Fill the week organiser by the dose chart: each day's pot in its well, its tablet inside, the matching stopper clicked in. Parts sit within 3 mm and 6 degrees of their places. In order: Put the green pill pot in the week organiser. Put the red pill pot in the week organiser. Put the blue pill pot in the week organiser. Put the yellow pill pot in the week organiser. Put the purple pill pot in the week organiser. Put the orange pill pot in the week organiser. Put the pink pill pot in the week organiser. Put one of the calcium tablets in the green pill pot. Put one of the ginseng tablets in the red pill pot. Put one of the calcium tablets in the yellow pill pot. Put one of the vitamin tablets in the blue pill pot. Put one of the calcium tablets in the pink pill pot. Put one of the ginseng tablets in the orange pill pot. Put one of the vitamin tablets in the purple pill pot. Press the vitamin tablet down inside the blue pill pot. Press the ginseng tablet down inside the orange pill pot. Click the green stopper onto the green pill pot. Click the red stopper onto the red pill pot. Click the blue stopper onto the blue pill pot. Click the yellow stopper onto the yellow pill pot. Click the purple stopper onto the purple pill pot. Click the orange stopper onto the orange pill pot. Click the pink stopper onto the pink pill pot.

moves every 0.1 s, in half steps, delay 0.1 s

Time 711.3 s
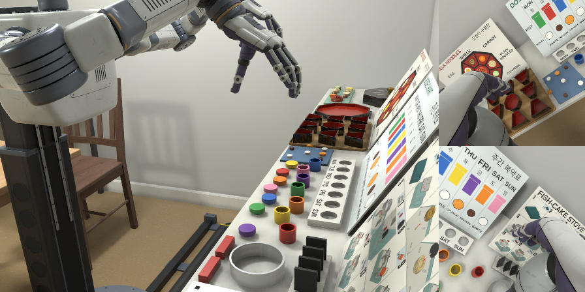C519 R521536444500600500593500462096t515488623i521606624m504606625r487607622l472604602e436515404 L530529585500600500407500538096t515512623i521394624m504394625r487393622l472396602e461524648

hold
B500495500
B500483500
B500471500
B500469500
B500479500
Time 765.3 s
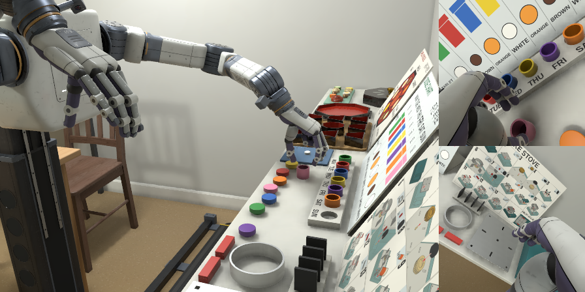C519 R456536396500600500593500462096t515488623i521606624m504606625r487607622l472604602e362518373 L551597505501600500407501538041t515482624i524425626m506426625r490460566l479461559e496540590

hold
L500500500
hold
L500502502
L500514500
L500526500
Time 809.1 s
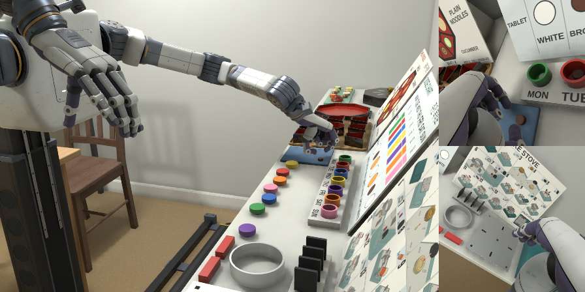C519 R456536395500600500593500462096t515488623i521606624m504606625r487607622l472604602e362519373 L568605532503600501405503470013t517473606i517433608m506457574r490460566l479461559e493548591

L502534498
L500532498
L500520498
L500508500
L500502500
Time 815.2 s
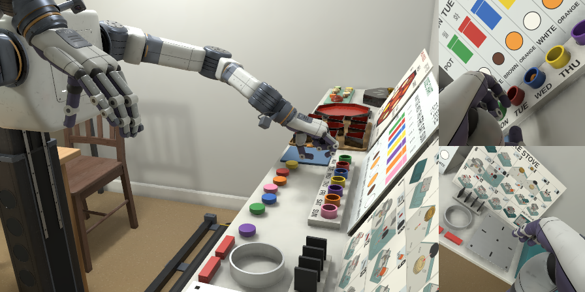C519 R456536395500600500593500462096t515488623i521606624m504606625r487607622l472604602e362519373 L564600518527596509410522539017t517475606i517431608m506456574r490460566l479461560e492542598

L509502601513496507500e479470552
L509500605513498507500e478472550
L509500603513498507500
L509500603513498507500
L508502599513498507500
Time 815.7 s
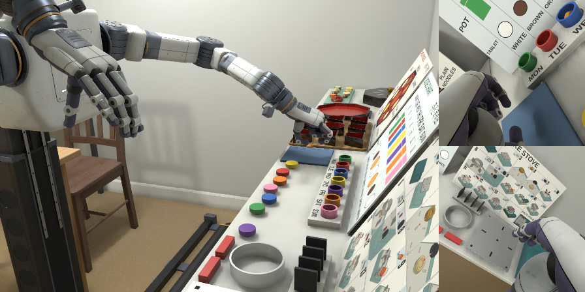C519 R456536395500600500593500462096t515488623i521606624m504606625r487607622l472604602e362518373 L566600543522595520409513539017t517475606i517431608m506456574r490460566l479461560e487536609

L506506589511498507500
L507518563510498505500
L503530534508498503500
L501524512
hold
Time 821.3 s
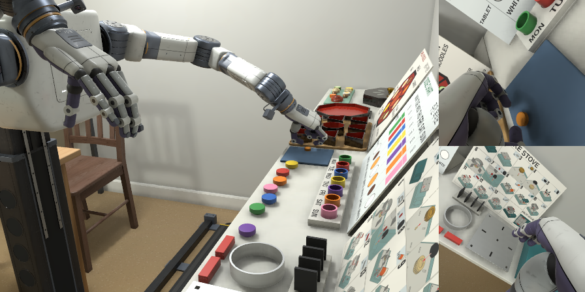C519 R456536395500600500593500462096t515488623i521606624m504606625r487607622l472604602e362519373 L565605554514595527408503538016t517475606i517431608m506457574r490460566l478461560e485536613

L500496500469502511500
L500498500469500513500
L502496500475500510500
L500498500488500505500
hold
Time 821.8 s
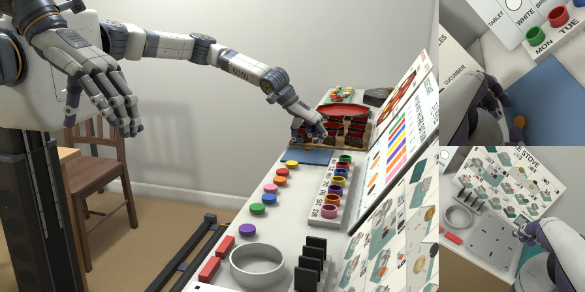C519 R456536395500600500593500462096t515488623i521606624m504606625r487607622l472604602e362518373 L564604553504600500408503538016t517475606i517431608m506457574r490460566l478461560e482534617

hold
hold
L500520502
L500538504
L498536504
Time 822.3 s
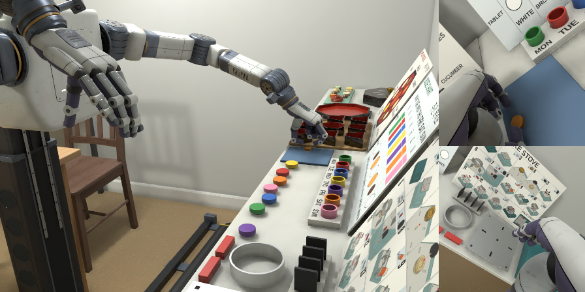C519 R456536395500600500593500462096t515488623i521606624m504606625r487607622l472604602e362518373 L564607553503600499408503538016t517475606i517431608m506457574r490460566l478461560e481535617

L500520502
hold
hold
Lt500495500i500505500
hold
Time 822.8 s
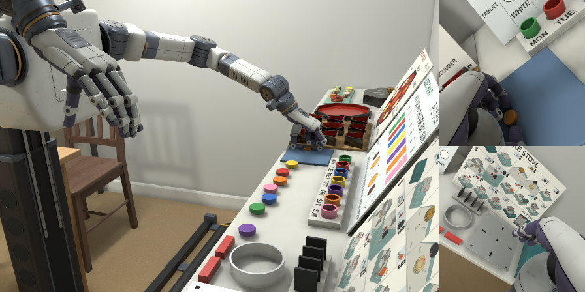C519 R456536395500600500593500462096t515488623i521606624m504606625r487607622l472604602e362518373 L564611554503600499408503538016t517475606i517431608m506457574r490460566l478461560e482537616

Li500505500
Li500505500
Li500505500
Lt500498500i500505500
Lt500501500i500501500
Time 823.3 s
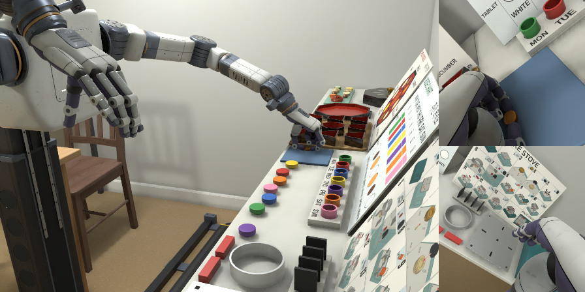C519 R456536395500600500593500462096t515488623i521606624m504606625r487607622l472604602e362518373 L564611554503600499408503538008t517470606i518439608m506457574r490460566l478461560e482537616

Lt500498499i500502498m500500498r500500498l501500498
Lm500500497r500500497
L500494500t501496498i501504498m500500497l501500497
L500482500t501497499m500500497r500500497
L500460498498500496500m500500497r500500497l501500498
L499444492497500494500t500498499m500500497l500500498
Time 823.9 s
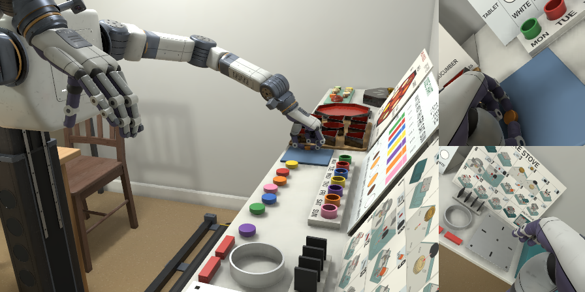C519 R456536395500600500593500462096t515488623i521606624m504606625r487607622l472604602e362518373 L564609554503600499408503538007t518469606i518438608m506457571r490460563l479461557e481536616

L499448468495500492500m500500497r500500497l500500498e502486502
L499462440495500490500e515494485
L500482410495500490500m500500497r500499498l500499498
L499494394495500488500
L498502387495500488500
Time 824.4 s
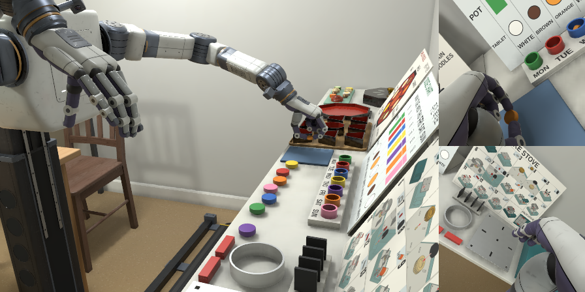C519 R456536395500600500593500462096t515488623i521606624m504606625r487607622l472604602e363519373 L564598539512599495408513538006t518469606i518438608m506457566r490460559l478460553e485536612

L498500385495500488500t499498499m500499499r500499499l500499499
L500500386495500488500
L500502386495500486500e530530426
L500502388495500486500r500499499e527530422
L498500387493500485500e523532418
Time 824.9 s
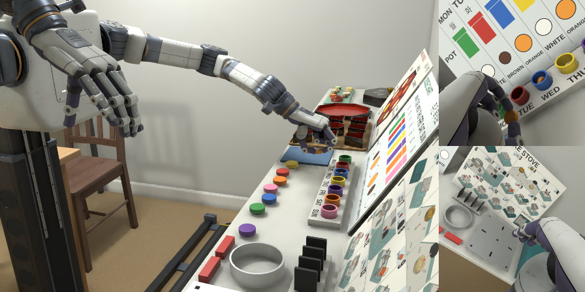C519 R456536395500600500593500462096t515488623i521606624m504606625r487607622l472604602e363518373 L565598509524597490411526537007t518469606i518438608m506456565r490459558l478459552e493545593

L498502387493500487500e519530413
L498500387495500488500
L499500390495500486500
L499504398495500488500
L498514428495500490500
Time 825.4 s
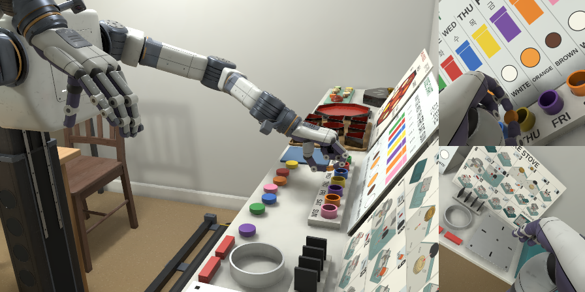C519 R456536395500600500593500462096t515488623i521606624m504606625r487607622l472604602e362518373 L565598482534593486414537535007t518469606i518438608m506456565r490458557l478459552e497551575

L500522458497500492500
L499518484
L500504496
hold
hold
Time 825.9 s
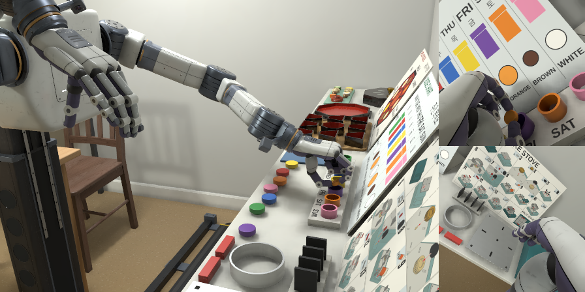C519 R456536395500600500593500462096t515488623i521606624m504606625r487607622l472604602e362518373 L565601471539591484416542534007t518469606i518438608m506456565r490458557l478459552e496556564

Li500504499
Lt500499500i500501500
Lt500501500i500499500
Lt500504500i500497500
Lt500505501i500496500
Lt500504500
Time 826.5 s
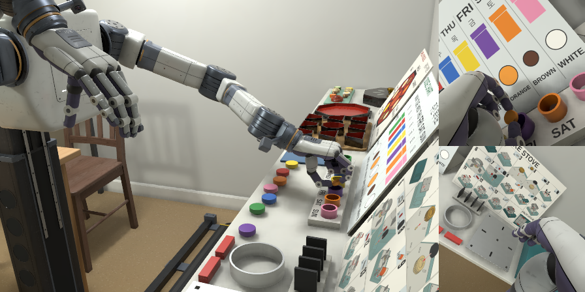C519 R456536395500600500593500462096t515488623i521606624m504606625r487607622l472604602e362518373 L565601471539591484416542534009t517470606i518437608m506456565r490458557l478459552e496556565

Li500497500m500501504r500501502l500501502
Lr500501504l501502502
L500498500m500501505r500501504l501501504
L502482504502500504500m500500505r500501504l501501504e510478505
L503466512503500508500m500500505r500501504
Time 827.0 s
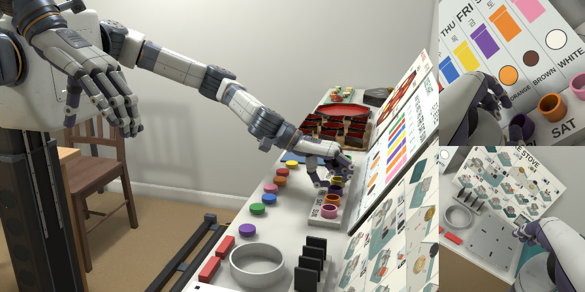C519 R456536395500600500593500462096t515488623i521606624m504606625r487607622l472604602e362518373 L565601471539591484416542534014t518474606i518433608m506457569r490459561l479461555e496556565

L505466541505500510500l500501502
L504478569505500514500r500500502l500500502
L508482589507500517500m500500501r500500502
L510482597506500519500
L509482601508500519500l500500501e496460574
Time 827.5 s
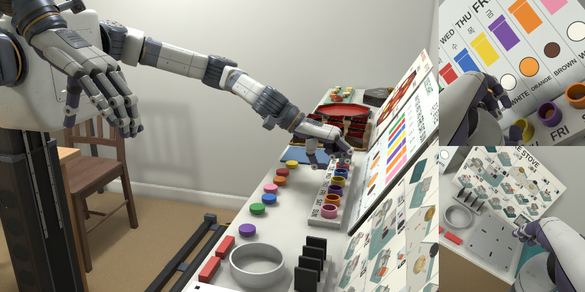C519 R456536395500600500593500462096t515488623i521606624m504606625r487607622l472604602e362518373 L566595484529595488412532536014t518474606i518432608m506457574r490460565l479461559e498548575

L508484599508500519500e494458568
L509484601508500519500e490460565
L509486601508500519500
L510484595506500519500
L509486585507500517500
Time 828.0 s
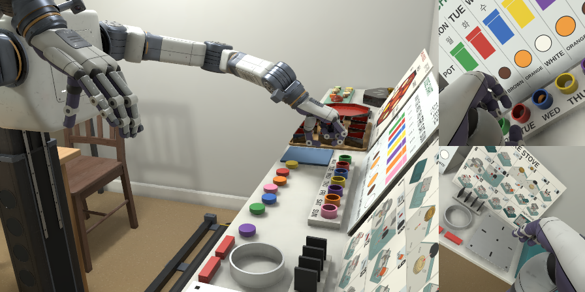C519 R456536395500600500593500462096t515488623i521606624m504606625r487607622l472604602e362519373 L567591511513599495408514537014t518474606i518432608m506457574r490460566l478461560e495538594

L507490563505500512500
L505494541503500508500
L502498518
hold
L500500500
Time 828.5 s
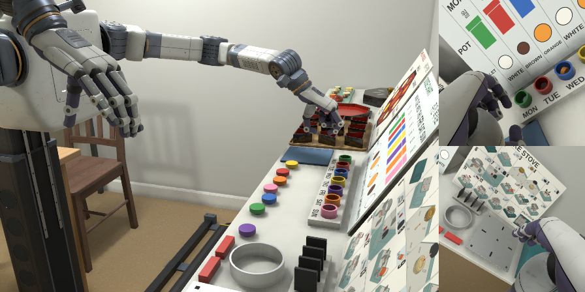C519 R456536395500600500593500462096t515488623i521606624m504606625r487607622l472604602e362519373 L568588526503600498408504538014t518474606i518432608m506457574r490460566l478461560e492535601

hold
Lt500499500i499500500
Lt513493503i499492503m500500506r500500501
Lt535476500i499466509m498490531r499499517l500500504
Lt547458489i504441500m497447551r496473548l497492530
Lt536445474i507441490m498403530r493421546l487457544
Lt509443466i509459482m500401497r493402517l480423524
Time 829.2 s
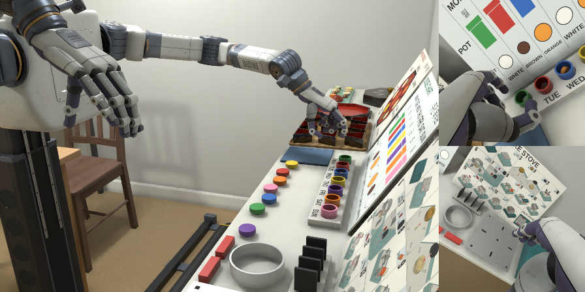C519 R456536395500600500593500462096t515488623i521606624m504606625r487607622l472604602e362519373 L568588526503600498407504538021t559446605i518388616m503431619r489452601l480460577e492535601

Lt491459473i507483488r496424488l483426498
Lt491481486i504494494m501487492r499467482l493460487
Lt495499500i498508508m500506505r500489491l500489492
Lt498515511i491539525m499543520r501518511l501504503
Lt489529515i491572527m500586501r504571514l506538514
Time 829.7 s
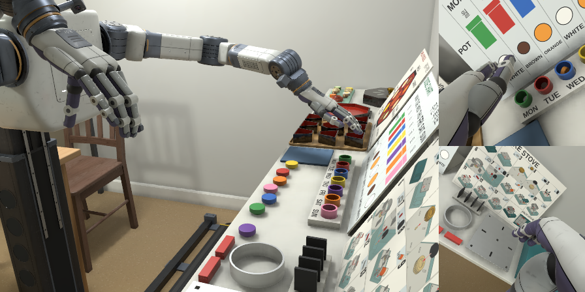C519 R456536395500600500593500462096t515488623i521606624m504606625r487607622l472604602e362519373 L568588526503600498407504538024t560399575i525364605m504357612r483359601l460383591e492535601

Lt476540510i495578515m502592465r507597481l514572495
Lt466542497i500559500m503561453r506576455l516570468
Lt474531493i501527496r504533452l507542460
Lt485518496i500508498r501505476l504511473
Lt494506497i500502499m500501494l504500492
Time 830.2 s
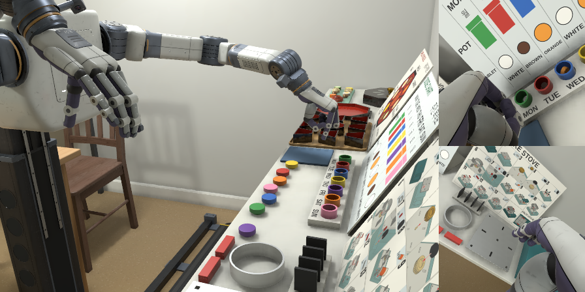C519 R456536395500600500593500462096t515488623i521606624m504606625r487607622l472604602e362519373 L568588526503600498407504538000t526452583i517450625m506456580r490460571l476462567e492535601

L504502500t497503498m500500495r500500497l501500495
L522508506i500502499l501499496
L545514514i500501500
L571522520502500502500
L584528525
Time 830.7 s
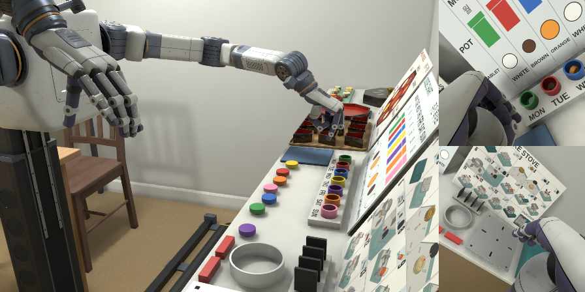C519 R456536395500600500593500462096t515488623i521606624m504606625r487607622l472604602e362519373 L575590528503600499408503538000t521456581i517452624m506456574r490460566l477461559e493535599

L575524520
L553518517500500500500
L527508508
hold
hold
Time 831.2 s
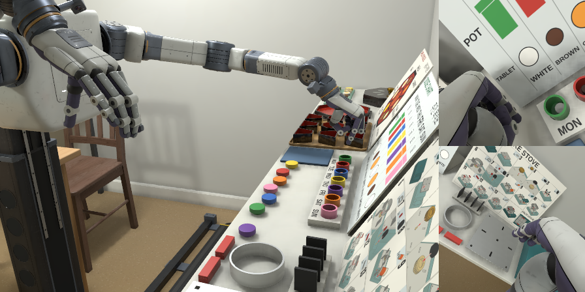C519 R456536395500600500593500462096t515488623i521606624m504606625r487607622l472604602e363519373 L589595532501600499408502538000t521456581i517453624m506456574r490460566l478461559e497538588

hold
L490502481499500494500e499494508
L479504462497500490500
L470506447493500485500
L469514443492500481500
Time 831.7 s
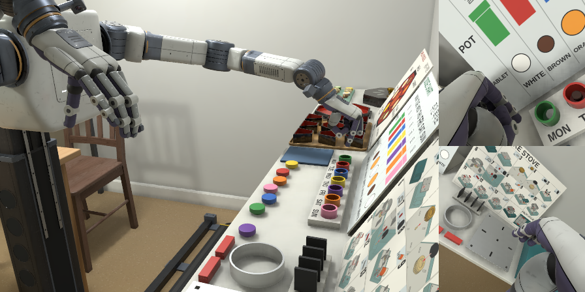C519 R456536395500600500593500462096t515488623i521606624m504606625r487607622l472604602e363519373 L586596527507600498408507538000t521456581i517453624m506456574r490460566l478461559e497537589

L476530458492500481500
L486544479493500485500
L494540496495500490500
L498526498497500494500
L504510502
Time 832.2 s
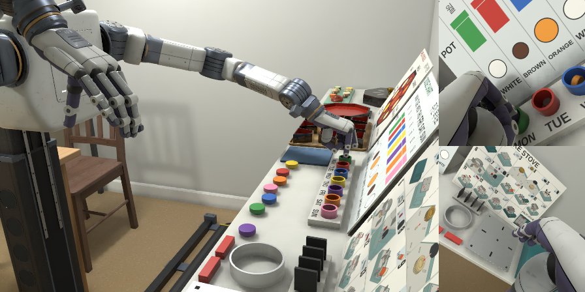C519 R456536395500600500593500462096t515488623i521606624m504606625r487607622l472604602e363519373 L582603519520598492410522537000t521456581i517453624m506456574r490460566l478461559e495544591

L508502505
L506498504
L504490502502500502500
L504470502505500510500
L506456504508500521500
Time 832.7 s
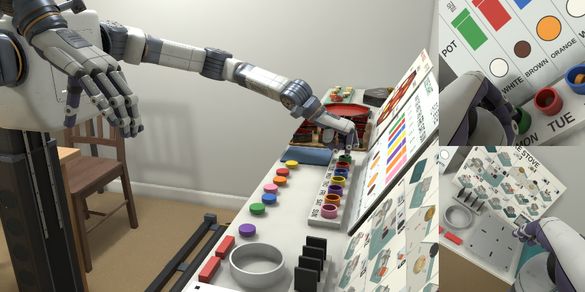C519 R456536395500600500593500462096t515488623i521606624m504606625r487607622l472604602e363519373 L583603520519598492409521537000t521456581i517453624m506456574r490460566l478461559e495544591

L514458521512500527500
L523472538510500525500
L519486532505500514500
hold
hold
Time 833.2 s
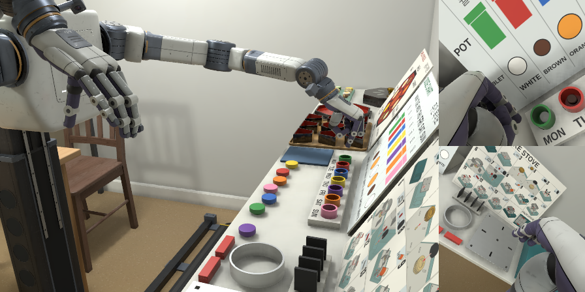C519 R456536395500600500593500462096t515488623i521606624m504606625r487607622l472604602e363519373 L586595526502600499407502538000t521456581i517453624m506456574r490460566l478461559e498537586

L498498498502500500500
hold
L500500500
hold
hold
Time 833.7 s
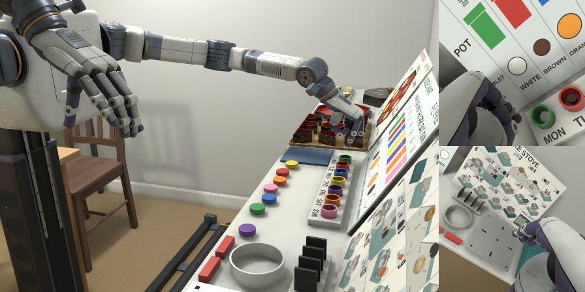C519 R456536395500600500593500462096t515488623i521606624m504606625r487607622l472604602e363519373 L586595526501600500407502538000t521456581i517453624m506456574r490460566l478461559e498537586

L488502477497500494500e500498504
L476504450495500490500e498500504
L466506427493500483500
L461510418492500481500
L467526435491500483500
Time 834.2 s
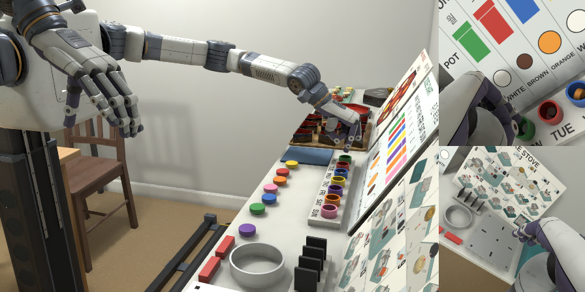C519 R456536395500600500593500462096t515488623i521606624m504606625r487607622l472604602e362519373 L581596515511599496408511537000t521456581i517453624m506456574r490460566l478461559e498538586

L483540462493500485500
L493542485497500490500
L496530498497500494500
L496516504
L494504505
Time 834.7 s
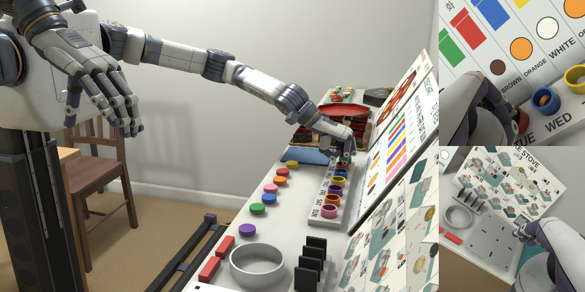C519 R456536395500600500593500462096t515488623i521606624m504606625r487607622l472604602e362518373 L578604507521597491410522537000t521456581i517453624m506456574r490460566l478461559e496545585

L494498505i500502500
L500490502502500502500
L504472500505500510500i500499500
L506456499510500521500e520454478
L508458495512500525500i500498501
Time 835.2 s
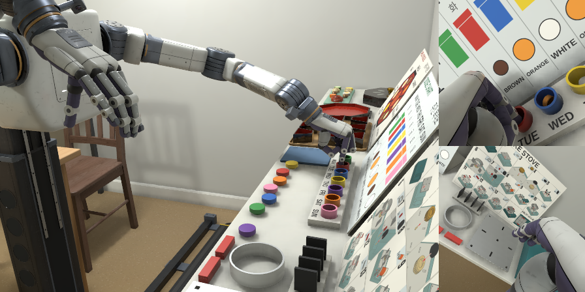C519 R456536395500600500593500462096t515488623i521606624m504606625r487607622l472604602e362519373 L577600508516599494409517537000t521456580i518454624m506456574r490460566l478461559e497544586

L511470491510500525500
L509486493
L504494498501500506500
hold
hold
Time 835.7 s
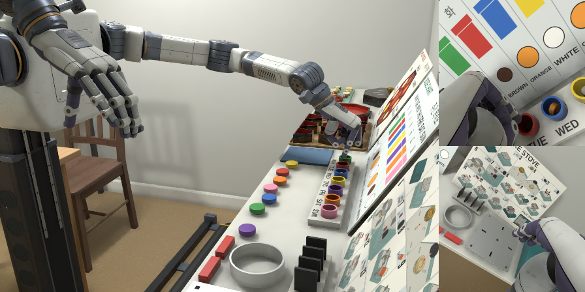C519 R456536395500600500593500462096t515488623i521606624m504606625r487607622l472604602e362518373 L579595507501600499407501538000t521456580i518453624m506456574r490460566l478461559e500537579

L492502479497500492500
L484506456493500483500
L477514446492502479500
L478520450492500477500
L485526469494500481500
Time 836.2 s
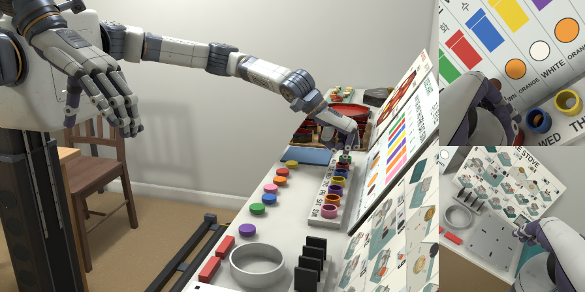C519 R456536395500600500593500462096t515488623i521606624m504606625r487607622l472604602e362518373 L576597499513599495408514538000t521456580i518453624m506456574r490460566l478461559e500539578

L493528487495500488500
L498518504497500494500
L495508508e497500512
L491502507e499494512
L490502503
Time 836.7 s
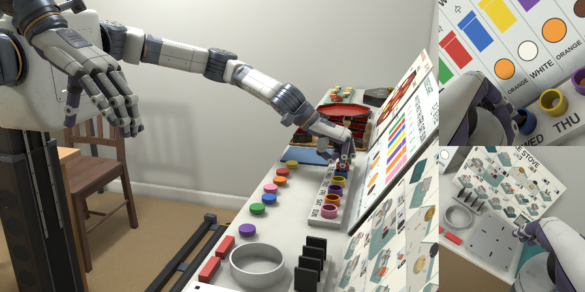C519 R456536395500600500593500462096t515488623i521606624m504606625r487607622l472604602e362518373 L574601497521597491410523537000t521456580i518453624m506456574r490460566l478461559e498544579

L490502497
L493504493i499499500
L499504490
L503504490
L509504493
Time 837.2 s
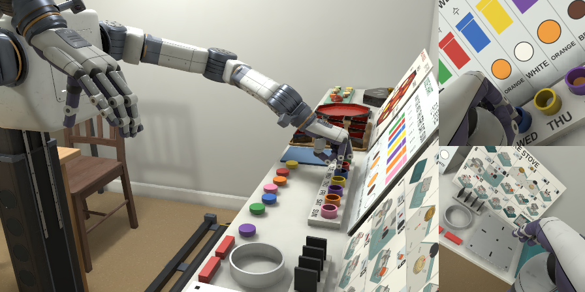C519 R456536395500600500593500462096t515488623i521606624m504606625r487607622l472604602e362518373 L572601495521597492410523537000t521456580i518454624m506456574r490460566l478461559e498544579

L512506497
L512506503
L509504507i499497501
L505500506i499496501
L504492504502500502500
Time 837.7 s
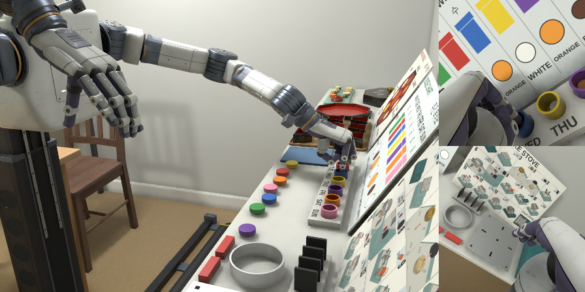C519 R456536395500600500593500462096t515488623i521606624m504606625r487607622l472604602e362518373 L575602496521597492410523537000t521456580i517454624m506456574r490460566l478461559e499544578

L504480500505500512500i499496501
L508468505508500521500
L515468531510500525500i500498501
L523476558510500523500
L520486550507500515500
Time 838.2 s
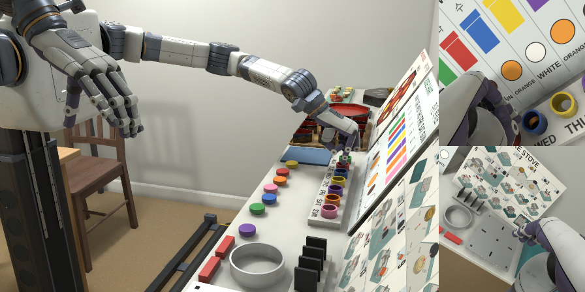C519 R456536395500600500593500462096t515488623i521606624m504606625r487607622l472604602e362519373 L576596500506600498408507538000t521456580i517453624m506456574r490460566l478461559e500539576

L508496521501500506500
hold
hold
hold
L500500500
